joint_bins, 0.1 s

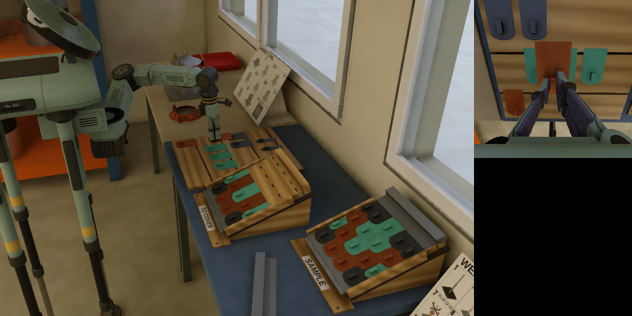R joints -76 106 75 117 72 93 -41, 640 96 89, 8 1 -100, -6 -100 -1, 11. Torso joints 574. Base. Camera 169 -1491 942, 29 81 -50, 94 -34 0

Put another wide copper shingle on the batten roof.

135 132 125 133 127 124 115 1 128 128 128 128
